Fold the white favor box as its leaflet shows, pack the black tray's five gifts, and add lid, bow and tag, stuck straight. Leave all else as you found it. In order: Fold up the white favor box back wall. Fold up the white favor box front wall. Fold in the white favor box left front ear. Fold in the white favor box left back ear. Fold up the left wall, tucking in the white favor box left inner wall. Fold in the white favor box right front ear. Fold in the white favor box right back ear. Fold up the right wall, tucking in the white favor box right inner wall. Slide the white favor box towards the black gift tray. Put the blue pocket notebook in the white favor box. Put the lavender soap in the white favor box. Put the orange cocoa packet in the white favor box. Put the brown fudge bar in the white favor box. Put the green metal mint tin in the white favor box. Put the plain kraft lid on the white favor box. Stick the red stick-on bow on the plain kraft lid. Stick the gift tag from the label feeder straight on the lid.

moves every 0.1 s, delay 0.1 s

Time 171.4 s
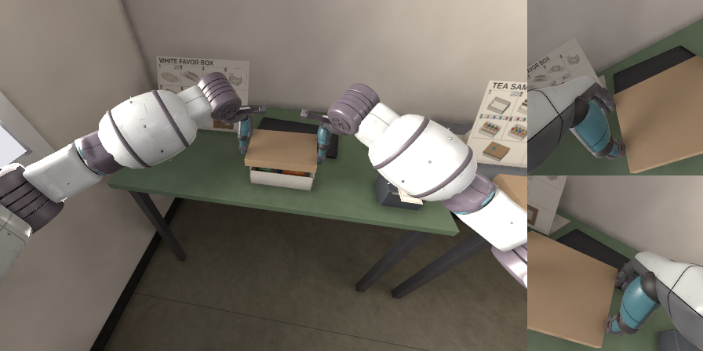C547 R547618390492600503525500597070t517514652i528603655m506605654e629597290 L486618400508600500495500400070t517486653i527396655m506395654e386581308 E500547

hold
hold
hold
hold
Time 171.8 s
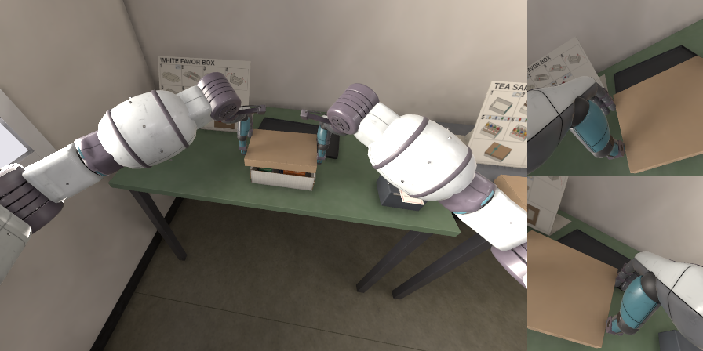C547 R547618390492600503525500597070t517514652i528603655m506605654e628597290 L486618400508600500495500400070t517486653i527396655m506395654e385581307 E500547

hold
R495498499501499499500 L503500497501501498500
R494496498503499497500 L502501495503501496500
R491494495505498495500 L500504493506500494500
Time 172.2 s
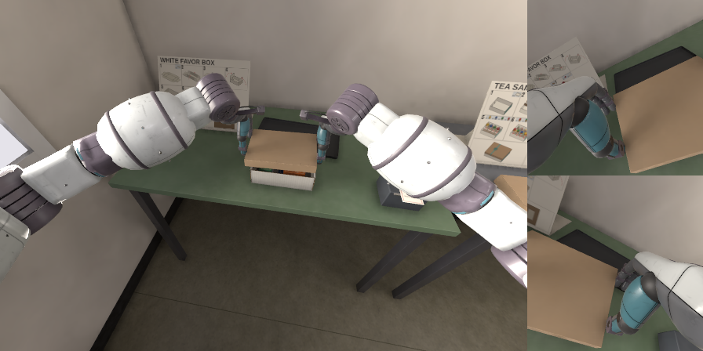C547 R547618390493600504525498597070t517514652i528603655m506605654e628597290 L485618399510600501495501400070t517486653i527396655m506395654e385582307 E500547

R488493494507498493500 L498507491508499492500
R488496494508498492500 L498510490508500491500
R490500495507498493500 L499513492506500492500
R493509497 L502517495504500495500
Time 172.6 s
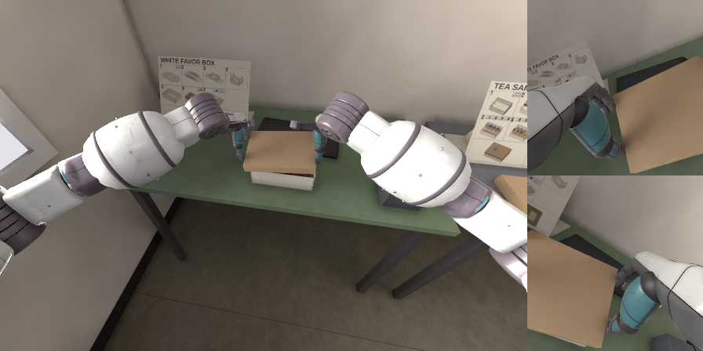C547 R545616388503599514522486596071t517514652i528603655m506605654e628597291 L484621397520597512498512401070t517486653i527396655m506395654e379587299 E500547

R497516499501499499500 L506518497
R502514499 L511513498
R506507498 L515505498
R508503497500499501500 L517500497500501500500e509500507
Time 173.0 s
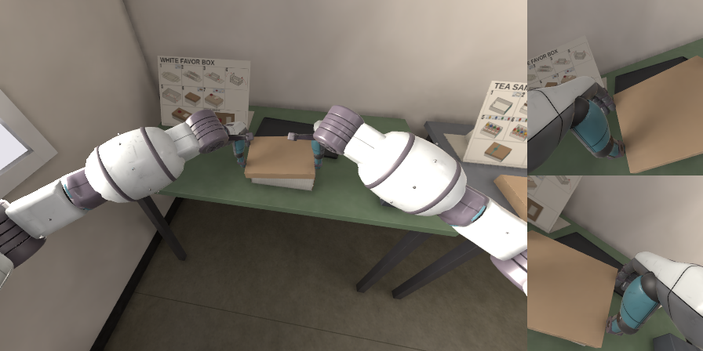C547 R546620388506599516521483596071t517514652i528603655m506605654e629599288 L485628396522596514499515401070t517486653i527396655m506395654e377592295 E500547

R508504497500499502500 L517499496500501501500
R506507499500499504500 L514498497501501503500
R503512501501498506500 L511499498501500505500
R502514502501498507500e509503488 L510498499501500506500
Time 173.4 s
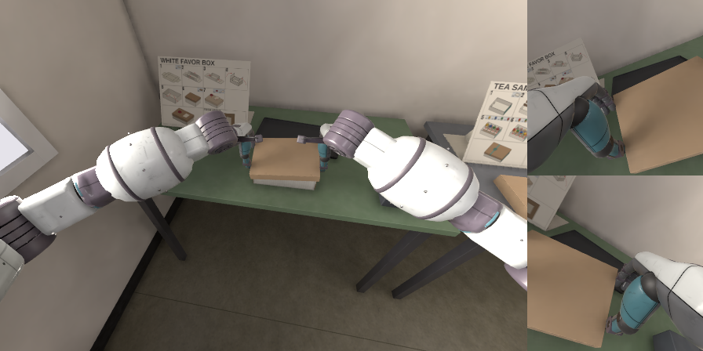C547 R550623387502599516521484596071t517513652i528603655m506605654e633599284 L489628395519597515498515401070t517486653i527396655m506395654e381592298 E500547

R501514503501499507500e508502489 L509498500501500506500
R501508506501499505500e502502495 L509498506501501505500
R501503510500500503500e498502501 L509498512500502502500
R500502511499501502500e495501505 L508501513499503501500
